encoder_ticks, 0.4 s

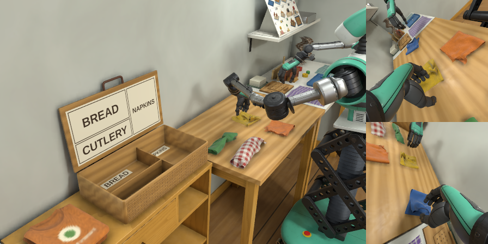R joints 90 84 -93 113 99 -46 -22, 460 -289 944, 2 1 -100, 70 71 2, 31, tips 15 24 124, 21 69 126, 4 70 125, -12 70 121, -27 72 109. L joints 67 37 -61 74 97 -80 -69, 533 145 890, 1 5 -100, 13 99 5, 53, tips 15 -11 125, 21 -79 126, 4 -78 125, -13 -79 122, -28 -81 109. Torso joints 270. Base. Camera -218 1688 1712, 53 -71 -46, -80 -59 0
3076,3007,986,3338,3178,1521,1793,31,15,24,124,21,69,126,4,70,125,-12,70,121,-27,72,109,2810,2474,1351,2891,3152,1136,1262,53,15,-11,125,21,-79,126,4,-78,125,-13,-79,122,-28,-81,109,270,0,0,2048

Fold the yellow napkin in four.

3076,3007,986,3338,3178,1521,1793,30,15,24,124,21,70,126,4,70,126,-12,70,121,-27,72,109,2798,2445,1348,2915,3139,1159,1304,32,15,-26,123,21,-67,125,4,-69,124,-13,-72,122,-28,-75,109,270,0,0,2048
